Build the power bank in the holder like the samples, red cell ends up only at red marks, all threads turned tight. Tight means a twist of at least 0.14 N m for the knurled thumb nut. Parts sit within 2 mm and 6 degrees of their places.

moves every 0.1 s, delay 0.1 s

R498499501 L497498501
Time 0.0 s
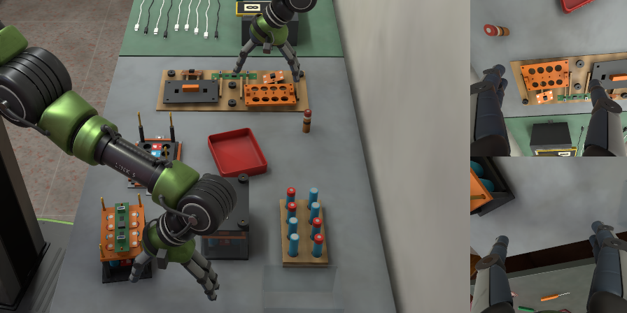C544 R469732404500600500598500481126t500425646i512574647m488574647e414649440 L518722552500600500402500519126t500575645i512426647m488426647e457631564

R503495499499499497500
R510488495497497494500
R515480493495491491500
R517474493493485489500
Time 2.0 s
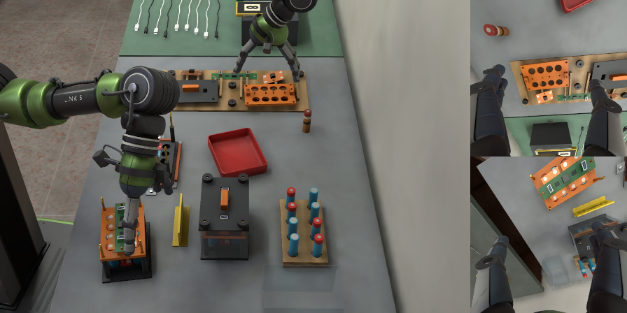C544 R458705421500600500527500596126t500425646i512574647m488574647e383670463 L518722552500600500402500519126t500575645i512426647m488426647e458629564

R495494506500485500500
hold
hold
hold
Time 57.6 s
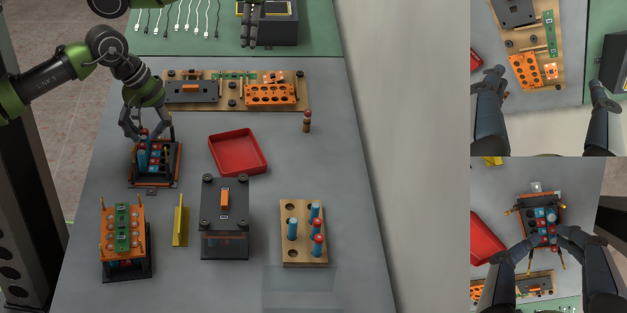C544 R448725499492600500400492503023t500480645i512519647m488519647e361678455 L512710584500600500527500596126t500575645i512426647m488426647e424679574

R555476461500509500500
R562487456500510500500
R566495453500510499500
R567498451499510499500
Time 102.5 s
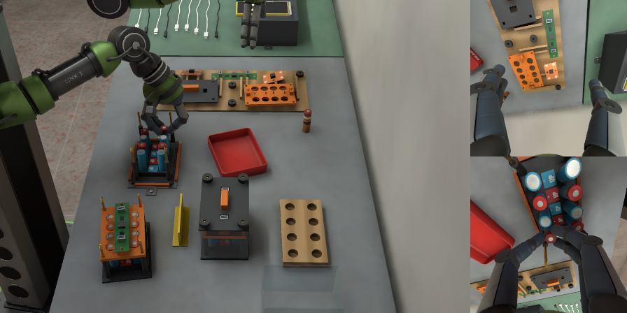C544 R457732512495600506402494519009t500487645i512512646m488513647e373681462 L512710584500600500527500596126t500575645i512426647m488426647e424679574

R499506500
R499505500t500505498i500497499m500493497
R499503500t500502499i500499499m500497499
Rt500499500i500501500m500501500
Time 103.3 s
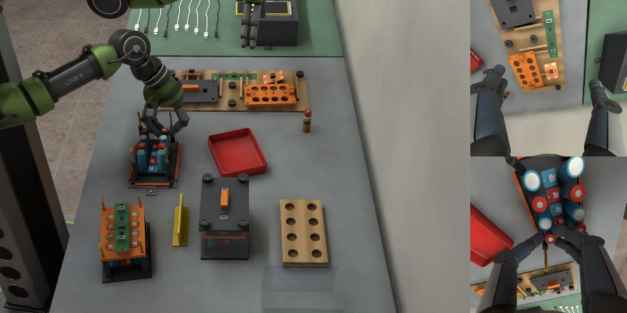C544 R457734512495600506402494519014t500484645i512514646m488516647e373681462 L512710584500600500527500596126t500575645i512426647m488426647e424679574

Rm500503500
Ri500502501
hold
R499498500
R498488499
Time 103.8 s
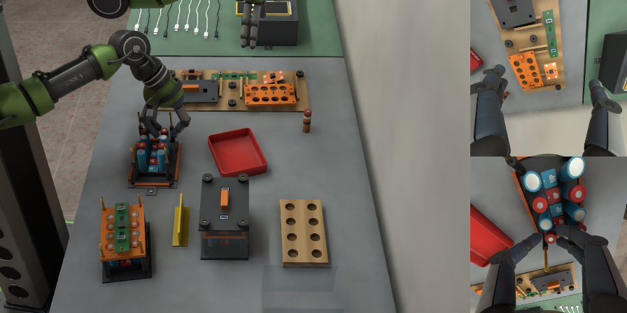C544 R457735512495600506402494519023t500480645i512519647m488519647e373681461 L512710584500600500527500596126t500575645i512426647m488426647e424679574

R498476497
R497464490500502500500
R495457479499504500500
R490460460499507499500
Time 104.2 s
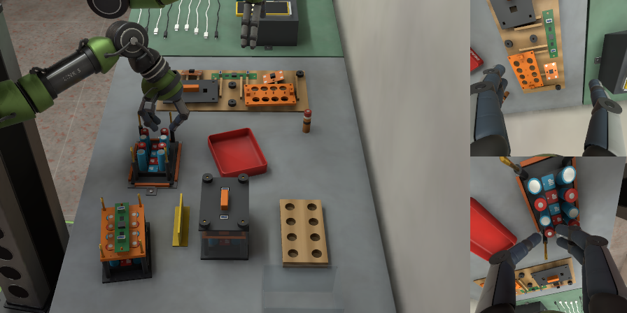C544 R457727510495600506402494520023t500480645i512519647m488520647e372681461 L512710584500600500527500596126t500575645i512426647m488426647e424679574

R487467442498510498500
R483475428498513498500
R482481421497514498500
R482484420497514498500
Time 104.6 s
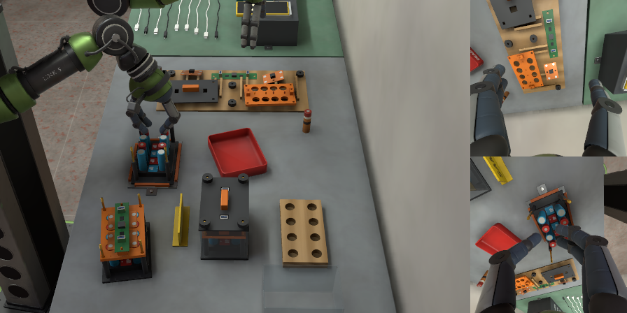C544 R453717492497600505405496531023t500480645i512519647m488520647e364679459 L512710584500600500527500596126t500575645i512426647m488426647e424679574

R482487422496514498500
R484488429496513499500
R486490438497511499500
R488492450497509499500
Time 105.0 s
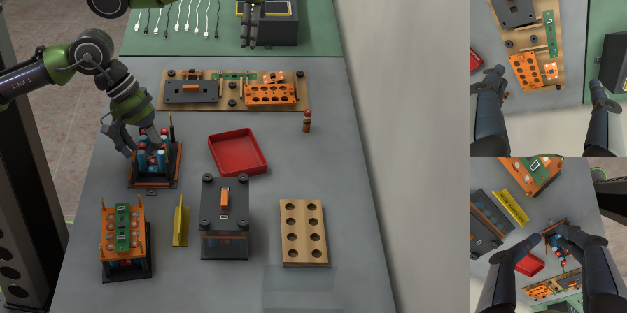C544 R448713468499600503410498544023t500480645i512519647m488520647e350676462 L512710584500600500527500596126t500575645i512426647m488426647e424679574

R491494461498507499500
R493496474
hold
R498499494499501500500
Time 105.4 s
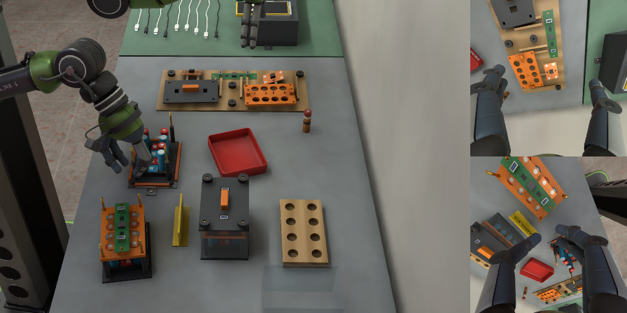C544 R445711456500600501414499551023t500480645i512519647m488520647e346674470 L512710584500600500527500596126t500575645i512426647m488426647e424679574

hold
hold
hold
B500499500
B501491500
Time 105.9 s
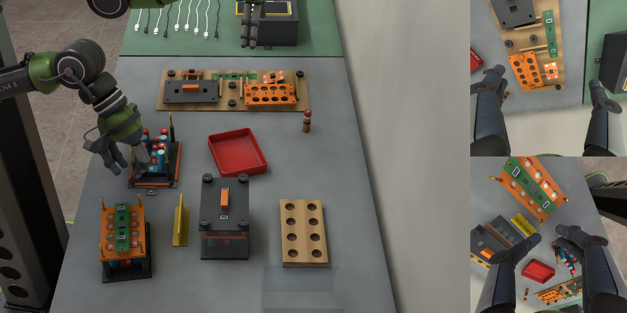C544 R445711456500600500414500551023t500480645i512519647m488520647e346674471 L512710584500600500527500596126t500575645i512426647m488426647e424679574

B504477500
B507462500
B509453500
B510450500
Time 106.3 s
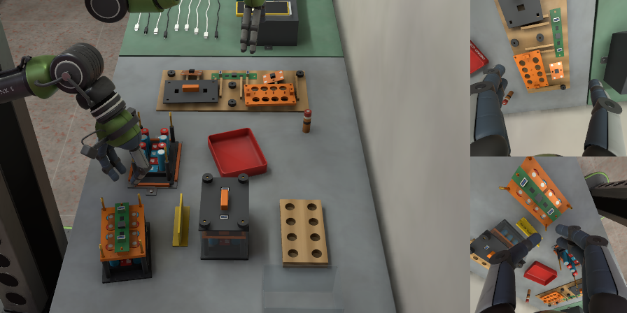C544 R445710449500600500414500551023t500480645i512519647m488520647e346674462 L511711577500600499527501596126t500575645i512426647m488426647e424679565

R499500497 B509455499
B506467499
B503483500
hold
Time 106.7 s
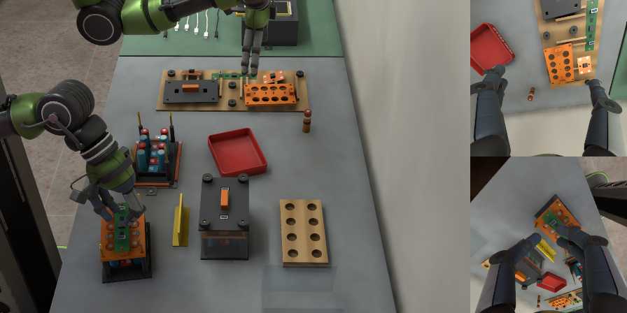C544 R445711424500600501414499552023t500480645i512519647m488520647e346674442 L512710553500600501528499596126t500575645i512426647m488426647e424679546

hold
hold
hold
hold
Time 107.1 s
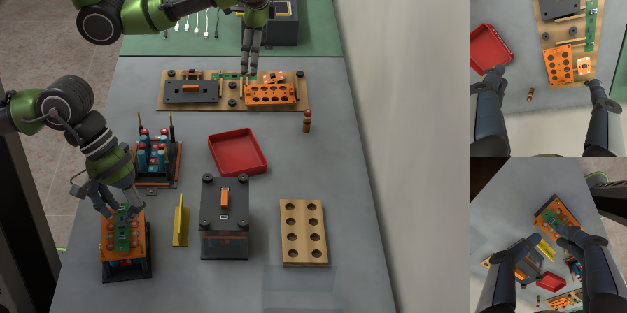C544 R445710428500600500414500551023t500480645i512519647m488520647e346674441 L511711556500600499527501596126t500575645i512426647m488426647e424679545

hold
hold
hold
hold
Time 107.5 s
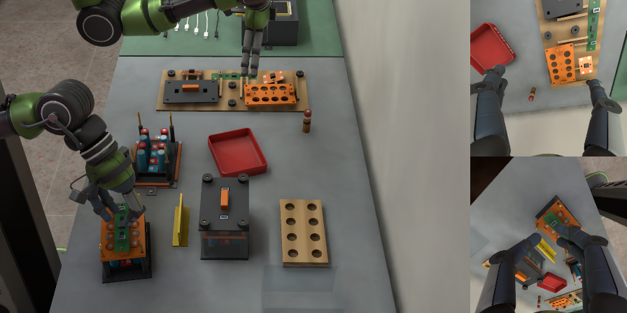C544 R445711425500600501414499551023t500480645i512519647m488520647e346674441 L512710554500600500528500596126t500575645i512426647m488426647e424679545

hold
hold
hold
L500500500500499500500t500499500i500501500m500501500
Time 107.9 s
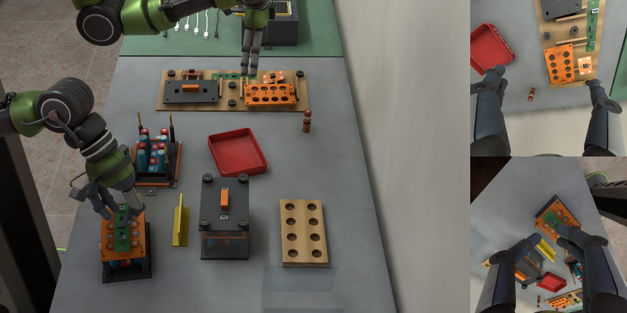C544 R445711426500600500414500551023t500480645i512519647m488520647e346674441 L511710555500600500528500596126t500575645i512426647m488426647e424679545

L503504504500496500500t500491500i500509500m500509500
L507510509500492500500t500488500i500512500m500512500
L513517515500486500500t500489500i500511500m500511500
L517523520500482500500t500490500i500510500m500510500
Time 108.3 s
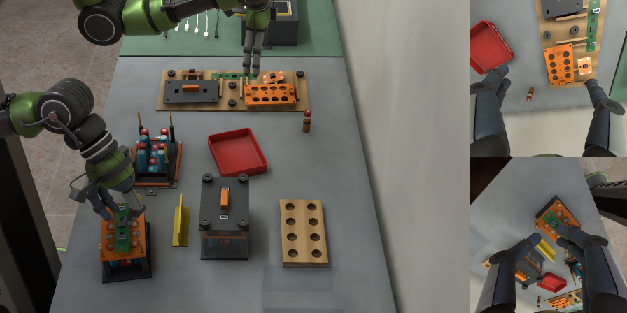C544 R445711426500600501414500551023t500480645i512519647m488520647e346674441 L512712555500600500524500597117t500568646i512434647m488434647e425679545

L518532521500481500500t500495501i500504501m500504501
L517540519500482499500t500498500i500502500m500502500
L512544515501486499500t500497500i500502500m500502500
L507542510501491499500t500487501i500510501m500510501
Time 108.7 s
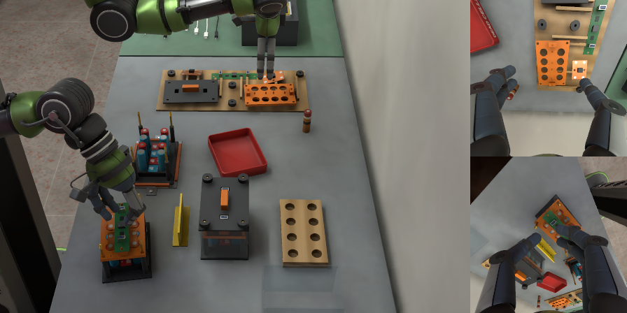C544 R445711426500600500414500551023t500480645i512519647m488520647e346674441 L518721562500600500505501600101t500560646i512441647m488441647e432677546

L503537505t500500499i500499500m500499500
L501530502500498500500t500491500i500507500m500507500
L500519501t500505499i500497499m500497499
hold
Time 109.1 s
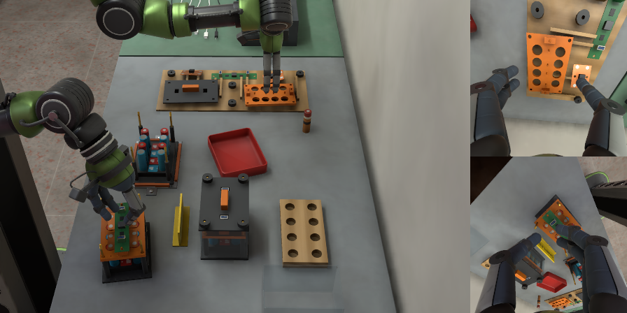C544 R445711426500600500414500551023t500480645i512519647m488520647e346674441 L520732564500600500497500600091t500554646i512445648m488445648e435676547

hold
L499501500
hold
hold
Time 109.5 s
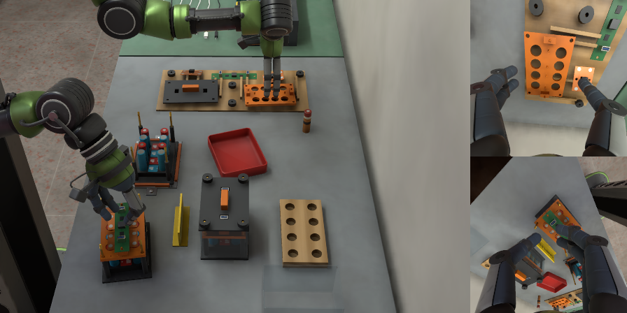C544 R445711426500600500414500551023t500480645i512519647m488520647e346674441 L521736564500600500497500600096t500557646i512444647m488444647e435676547

hold
L499507498
L500515497
L500522497
L500523498500499499500
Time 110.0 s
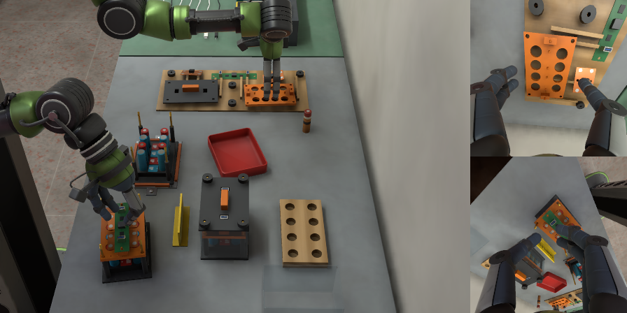C544 R445711426500600500414500551023t500480645i512519647m488520647e346674441 L521738564500600500497500600096t500557646i512444647m488444647e435676547

L499521499
L499517500
L499511500
Lt500497500i500504500m500504500
